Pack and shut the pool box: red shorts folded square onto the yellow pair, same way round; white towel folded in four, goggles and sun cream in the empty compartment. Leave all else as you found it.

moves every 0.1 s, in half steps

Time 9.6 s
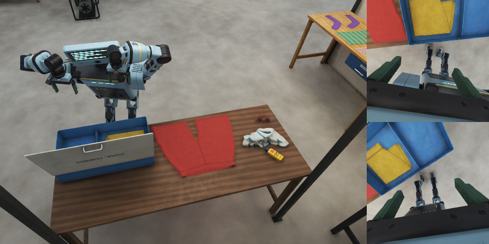C549 R326757527500600500400500509110e265733563 L403754547500600500400500509110e469722580

hold
hold
B500502500
B499503500
B498505499
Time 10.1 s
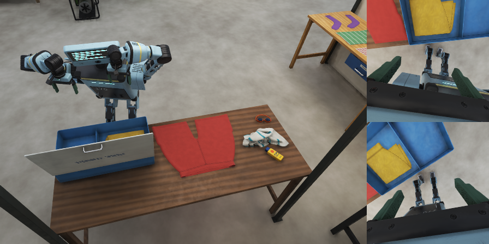C549 R327757527500600500400500509110e265733563 L404754547500600500400500509110e470722580

B498507499
B498508499
B497510499
B496511498
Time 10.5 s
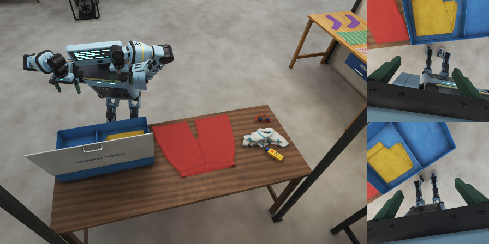C549 R330757528500600500400500509110e269733564 L408754548500600500400500510110e473722580

B496513498
B496514498
B495516498
B495518498
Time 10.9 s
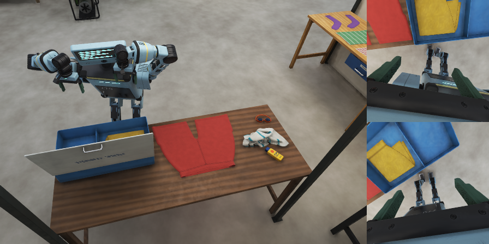C549 R336757529500600500400500510110e274733566 L414754549500600500401500510110e479722581

B494519498
B494520498
B494522497
B493523497
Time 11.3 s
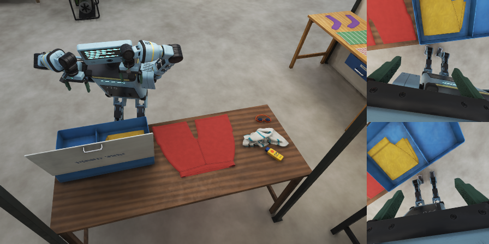C549 R345757532500600500401500510110e283733568 L422754550500600500401500511110e488722582

B492524497
B492526497
B492528496
B492529496
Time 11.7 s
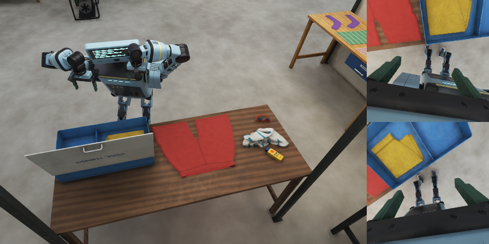C549 R355757534500600500401500511110e294733571 L433754552500600500401500512110e499722583

B492529496
B491530496
B490532496
B490533496
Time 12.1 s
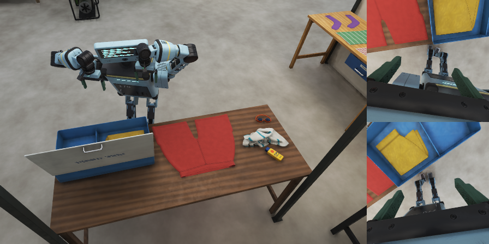C549 R368757537500600500401500513110e306733575 L446754554500600500401500513110e512722584

B490534496
B490534496
B490536495
B489536495
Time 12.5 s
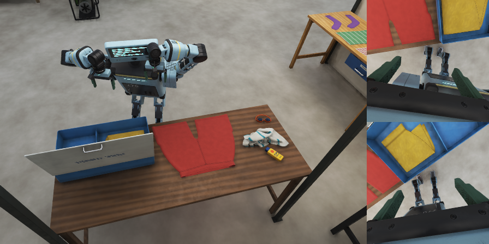C549 R382757540500600500401500514110e321733579 L460754556500600500401500515110e526722585

B489537495
B489538495
B489539495
B488539495
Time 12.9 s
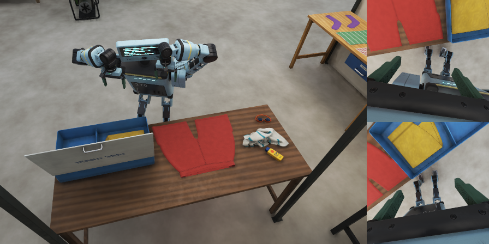C549 R398757543500600500401500515110e337733583 L477754558500600500401500516110e542722586

B488539495
B488540495
B488540495
B488541495
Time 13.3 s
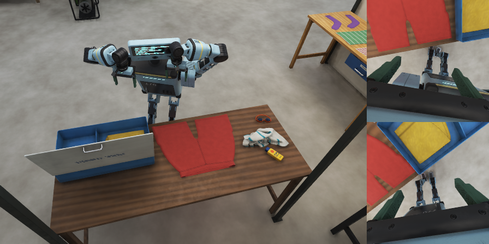C549 R414757546500600500401500517110e354733587 L493754560500600500402500518110e559722587

B488541495
B488542495
B488541495
B488541494
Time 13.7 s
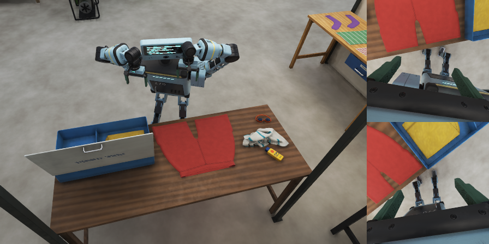C549 R432757549500600500402500518110e372733590 L511754562500600500402500519110e577722588

B487541494
B487542495
B488542495
B488542495
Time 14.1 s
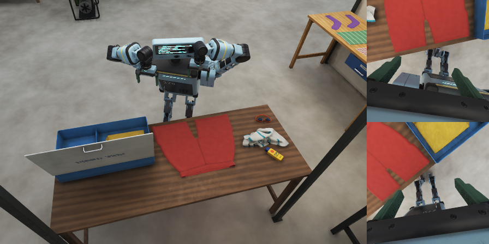C549 R449757552500600500402500520110e390733594 L528754563500600500402500521110e595722588

B488541495
B488540495
B488540495
B488540495
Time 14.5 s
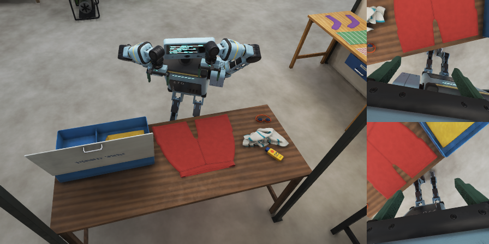C549 R465757554500600500402500522110e407733597 L545754564500600500402500522110e612722588

B489539495
B489538495
B489538495
B489538495
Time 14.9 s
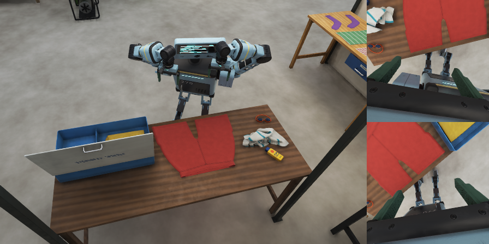C549 R481757556500600500403500523110e424733600 L560754565500600500403500524110e629722588

B489537495
B489536495
B489535495
B490534496
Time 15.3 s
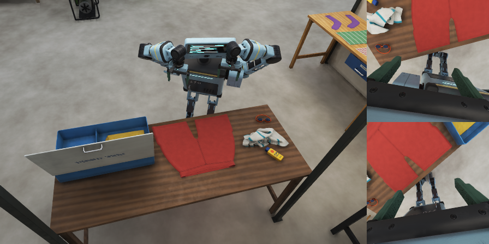C549 R496757558500600500403500525110e440733603 L576754565500600500403500525110e644722587

B490533496
B491532496
B491531496
B491530496
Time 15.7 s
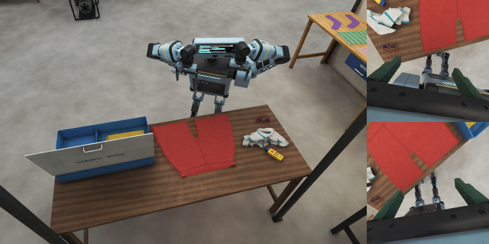C549 R509757559500600500403500526110e454733604 L589754565500600500403500526110e658722587

B491529496
B492527497
B492526497
B493525497
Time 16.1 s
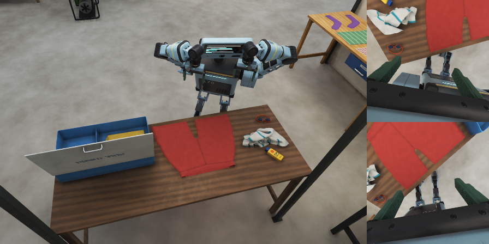C549 R521757560500600500404500527110e466733606 L600754565500600500404500527110e670722586

B493524497
B493522497
B494521497
B494520497
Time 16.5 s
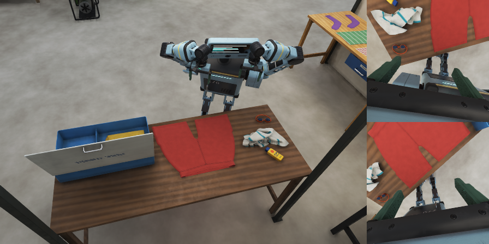C549 R530757560500600500404500527110e475733607 L610754566500600500404500528110e680722585

B494518498
B495516498
B496515498
B496514498
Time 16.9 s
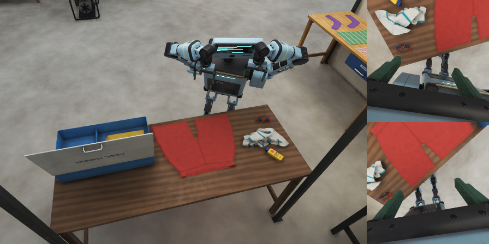C549 R537757561500600500404500528110e483733608 L616754565500600500404500529110e687722585

B496512499
B497510499
B498509499
B498507499
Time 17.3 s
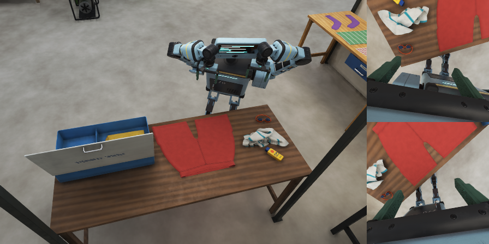C549 R541757561500600500404500528110e488733608 L621754565500600500404500529110e691722584

B498506499
B499504499
B499502500
hold
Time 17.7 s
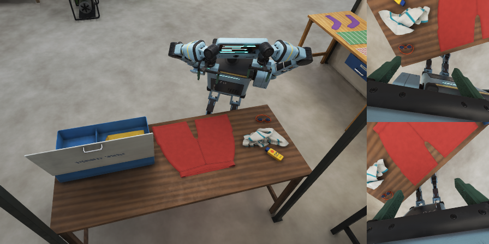C549 R542757561500600500404500529110e489733609 L622754565500600500404500529110e693722584

hold
hold
hold
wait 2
L503500497499498501500
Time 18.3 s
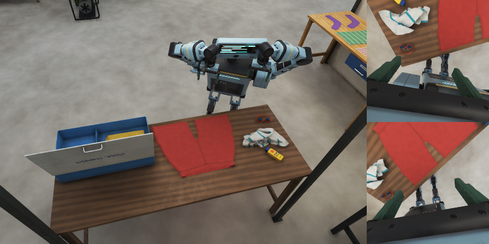C549 R542757561500600500404500529110e489733609 L622754565500600500404500529110e693722584

L505500491499496504500
L509502487497494506500e514506508
L513504482496492507500e519506512
L518502478496490510500e525510512
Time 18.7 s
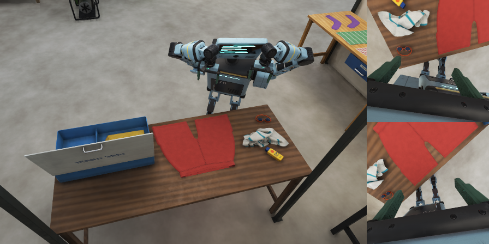C549 R542757561500600500404500529110e489733609 L624754562495600497403495524110e696723586

L522502474495486512500e529514513
L524506468495484514500e533516517
L528508463494484516500e539520517
L534508460492484517500e543526518
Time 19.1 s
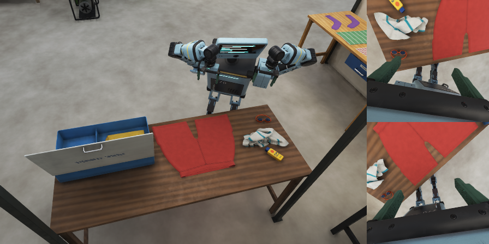C549 R542757561500600500404500528110e489732609 L630755555484598492402485513110e703726589

L536510457492482520500e545532519
L541512456492480523500e546536521
L543516453492480523500e549542521
L543522450493480526500e549548518
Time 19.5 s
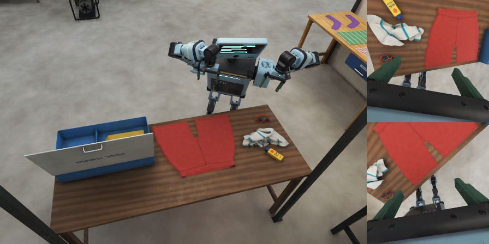C549 R542757561500600500404500529110e489733609 L639758545469594484405469500110e714734593

L543526450493480526500e550554516
L543528450494480527500e547560514
L540534450496480528500e544566511
L539538449497480530500e541572508
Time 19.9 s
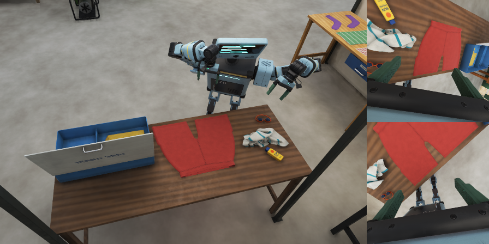C549 R542757561500600500404500529110e489733609 L647765534453585475415449488110e724747596

L535540448498480531500e537576501
L532546445501478531500e532580497
L528550447506476532500e525584490
L522554444511474532500e519586485
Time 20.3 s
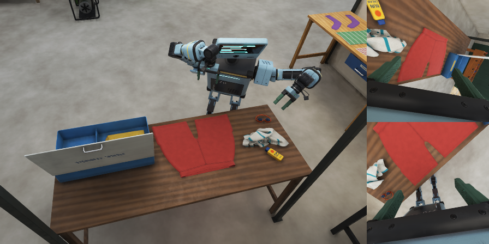C549 R542757561500600500404500529110e489733609 L654775522438572468433431473110e731765595

L515560443514474532500e510586477
L506566440520474532500e503586470
L493570442524476530500e494584462
L482576443527478527500e485580454
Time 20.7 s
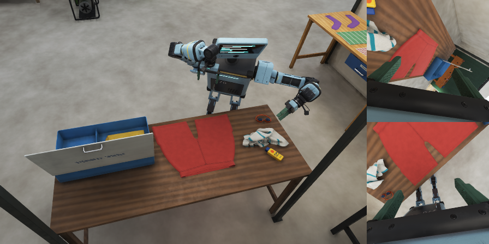C549 R542757561500600500404500528110e489733609 L654789509429562467457424451110e732784589

L469578445529480524500e478572453
L455576448532482521500e470570447
L443580453535484518500e461562442
L433580457536484514500e455550440
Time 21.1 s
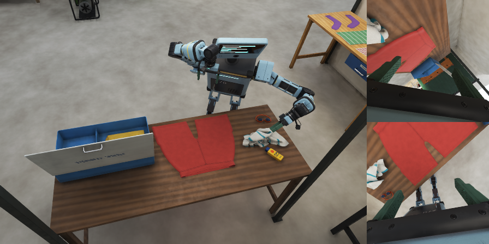C549 R542757561500600500404500529110e489732609 L644806498423558472476434429110e725799577

L428578461536484508500e451544441
L425576463537484504500e445536439
L424574468541484500500e441522437
L425572472541484494500e438516440
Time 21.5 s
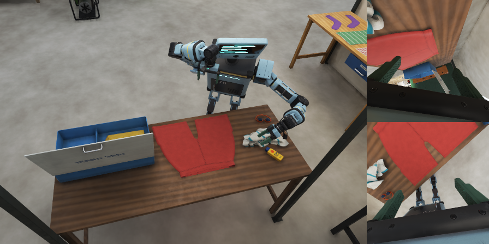C549 R542757561500600500404500529110e489733609 L627822491425563482486458410110e713807564

L430568476538484491500e437510445
L434566480536482487500e436504449
L440558483533482482500e436496452
L444552487527482479500e437490456
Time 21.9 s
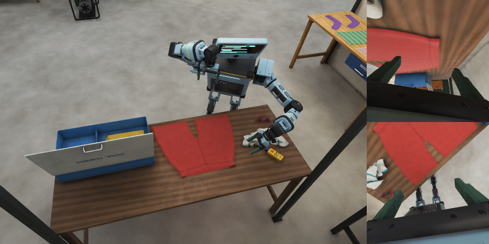C549 R542757561500600500404500529110e489733609 L613836486434575491495484401110e699808552

L450546486523480478500e440486461
L457538488520480478500e442482466
L466532487515482478500e446480470
L471524487512484478500e449482475
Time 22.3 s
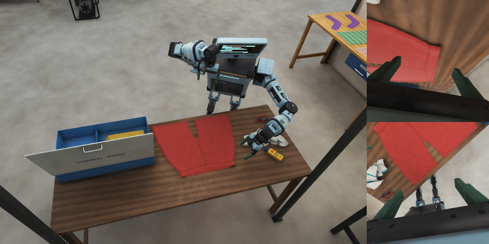C549 R542757561500600500404500529110e489732609 L604844483448585494508498400110e686804544

L477520487509484478500e452482478
L481514488506484481500e460478482
L485510489504486484500e467478486
L490508491501488487500e473482488
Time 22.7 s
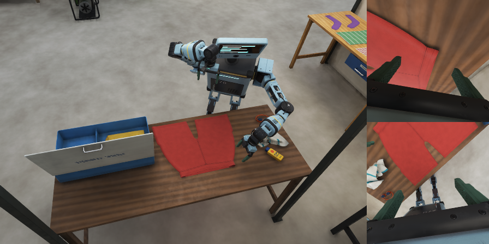C549 R542757561500600500404500529110e489732609 L600847481460592494519501402110e677800540

L493506490501490487500
L494502492501492490500
L497500494500496494500
L500500497498498496500
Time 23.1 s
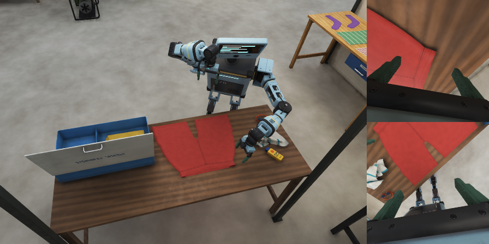C549 R542757561500600500404500529110e489732609 L599848479466594492524500403110e672798539

L500500500
L499500501500500500500
L500500500
hold
R504504501500502500496
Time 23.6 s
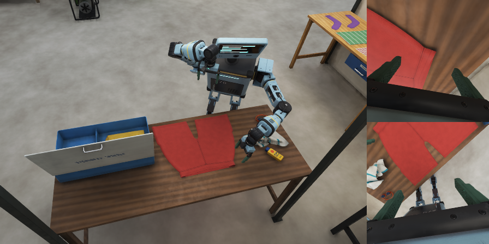C549 R542757561500600500404500529110e489732609 L599848479467594492524500403110e672798538

R524526506500512500500
R546550512500522500494
R556560513500528500500
R554562515500528500496
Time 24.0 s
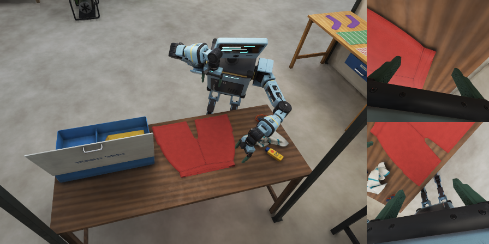C549 R550766563499600500409499542103e491733607 L599848479467594492524500403110e672798538

R554564515500528500500e510512480
R552562515499528499497e512518473
R550564514500528497500e513526466
R547564514501528499496e514524467
